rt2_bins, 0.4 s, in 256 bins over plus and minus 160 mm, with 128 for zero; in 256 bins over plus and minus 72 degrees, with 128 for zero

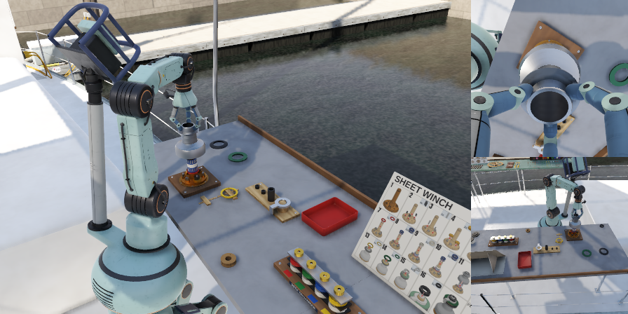R 277 91 267, 0 1 -100, 93 -36 -1, 46, tips 0 -30 146, 26 15 146, -28 17 146. Base. Camera -743 -1010 941, 67 56 -49, 62 -78 -5

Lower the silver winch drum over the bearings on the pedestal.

0 128 128 94 128 128 128 200 128 128 128 128 128 128 127 127 128 128 128 128
